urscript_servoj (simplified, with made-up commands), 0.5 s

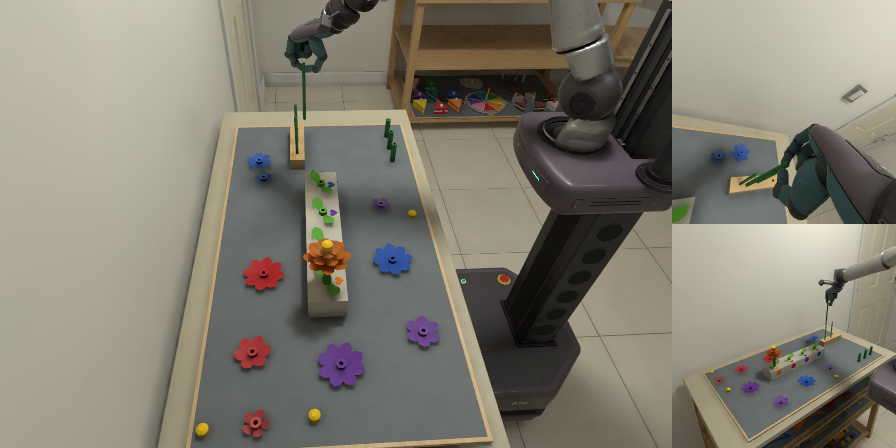R joints 40 33 34 87 125 -33 -127, 647 -189 300, 7 -4 -100, 86 -51 8, 0, tips 18 35 106, 19 53 108, 7 45 63, -10 43 56, -22 42 51. Torso joints 728. Base. Camera 646 812 819, -6 -69 -72, -100 6 2
servoj([0.7018, 0.5726, 0.5985, 1.5158, 2.1851, -0.5774, -2.2248])
rq_move(255)
set_thumb([0.018, 0.035, 0.106])
set_index([0.019, 0.053, 0.108])
set_middle([0.007, 0.045, 0.063])
set_ring([-0.010, 0.043, 0.056])
set_little([-0.022, 0.042, 0.051])
set_torso([0.728])
set_base([0.000, 0.000, 0.0000])

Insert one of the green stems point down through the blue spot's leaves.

servoj([0.4114, 0.5424, 0.4410, 1.7126, 1.9274, -0.5352, -1.7421])
rq_move(254)
set_thumb([0.018, 0.038, 0.105])
set_index([0.019, 0.051, 0.107])
set_middle([0.007, 0.044, 0.067])
set_ring([-0.010, 0.042, 0.059])
set_little([-0.021, 0.041, 0.052])
